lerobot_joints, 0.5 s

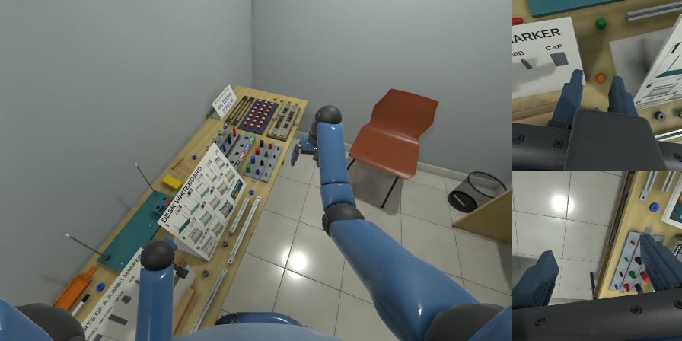R joints 1 40 72 8 -110 1, 658 -196 316, 4 12 -99, -2 99 12, 94. L joints 7 -25 130 -19 -82 37, 350 323 214, 34 36 -87, 72 -69 -1, 32. Torso joints 792. Base. Head 0 52. Camera 104 1 961, 62 0 -78, 0 -100 0
{"right_j1.pos": 0.9, "right_j2.pos": 40.2, "right_j3.pos": 71.9, "right_j4.pos": 7.6, "right_j5.pos": -109.9, "right_j6.pos": 1.0, "right_grip.pos": 100, "left_j1.pos": 7.5, "left_j2.pos": -24.9, "left_j3.pos": 130.1, "left_j4.pos": -18.7, "left_j5.pos": -81.9, "left_j6.pos": 37.2, "left_grip.pos": 35, "t1.pos": 791.8, "forward.pos": 0.0, "left.pos": 0.0, "turn_left.pos": 0.0, "pan.pos": -0.1, "tilt.pos": 51.6}

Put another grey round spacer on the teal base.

{"right_j1.pos": 0.9, "right_j2.pos": 40.2, "right_j3.pos": 71.9, "right_j4.pos": 7.6, "right_j5.pos": -109.9, "right_j6.pos": 1.0, "right_grip.pos": 100, "left_j1.pos": -11.1, "left_j2.pos": -17.9, "left_j3.pos": 122.2, "left_j4.pos": -17.5, "left_j5.pos": -82.8, "left_j6.pos": 58.0, "left_grip.pos": 47, "t1.pos": 791.7, "forward.pos": 0.0, "left.pos": 0.0, "turn_left.pos": 0.0, "pan.pos": 0.0, "tilt.pos": 51.7}
